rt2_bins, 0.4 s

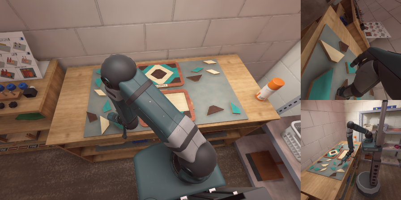R 426 287 90, 38 -4 -92, 50 85 17, 43, tips 15 7 124, 15 87 126, 6 44 74. Base. Head -13 57. Camera 8 158 906, 53 -12 -84, -22 -98 0

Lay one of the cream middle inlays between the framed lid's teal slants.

0 131 158 124 100 104 174 142 128 128 128 128 128 128 128 128 128 128 128 128 128 128
